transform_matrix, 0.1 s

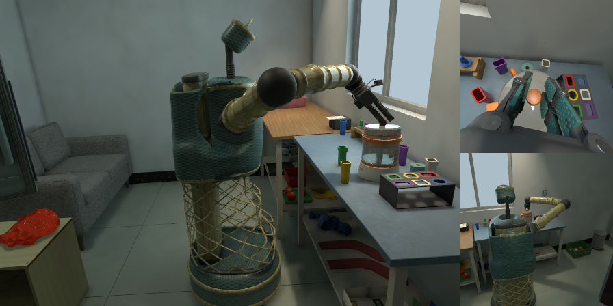R 681 -334 253, 64 -12 -76, -18 -98 -1, 26. Base. Camera 167 -1615 547, -9 95 -31, 100 7 -6
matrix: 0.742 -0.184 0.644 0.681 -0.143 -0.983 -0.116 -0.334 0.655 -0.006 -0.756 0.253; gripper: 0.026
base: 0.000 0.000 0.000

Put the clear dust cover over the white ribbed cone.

matrix: 0.746 -0.185 0.640 0.681 -0.142 -0.983 -0.119 -0.335 0.651 -0.002 -0.759 0.264; gripper: 0.000
base: 0.000 0.000 -0.001
